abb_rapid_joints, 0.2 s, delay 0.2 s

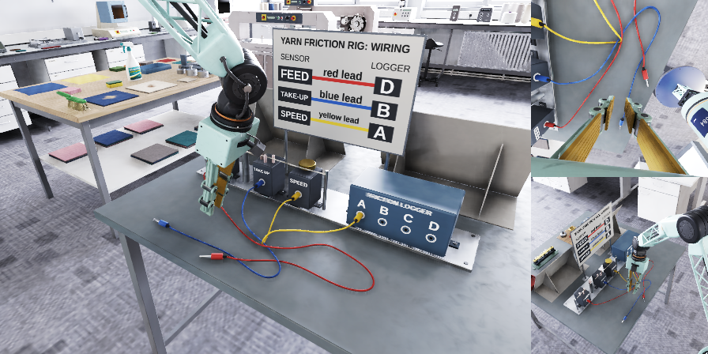R joints 23 29 111 22 51 -135, 661 -160 115, -2 32 -95, -99 -11 -1, 28. Torso joints 52. Camera 149 -687 582, 71 51 -48, 57 -82 -2
MoveAbsJ [22.8,29.1,110.9,21.7,50.8,-134.6], vmax, fine, tool0;
g_MoveTo 27.7;
Set_torso [52.5];

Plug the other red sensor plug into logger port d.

MoveAbsJ [25.0,30.9,109.1,15.0,55.0,-147.8], vmax, fine, tool0;
